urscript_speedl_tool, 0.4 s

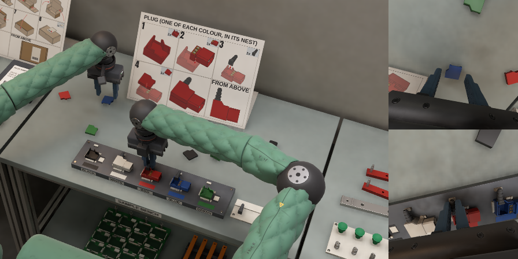R -69 1492 1260, 6 100 -1, 93 -6 -35, 10. L -227 1488 1558, 0 100 0, -97 0 24, 49. Base. Camera 1532, 3 73 69, 100 -5 0

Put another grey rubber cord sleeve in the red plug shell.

speedl(in_tool([-0.002, -0.001, 0.002, 0.00, 0.00, 0.00]), a=5) # right
rq_move(255) # right
speedl(in_tool([0.000, 0.000, 0.000, 0.00, 0.00, 0.00]), a=5) # left
rq_move(142) # left
set_base([0.000, 0.000, 0.000])
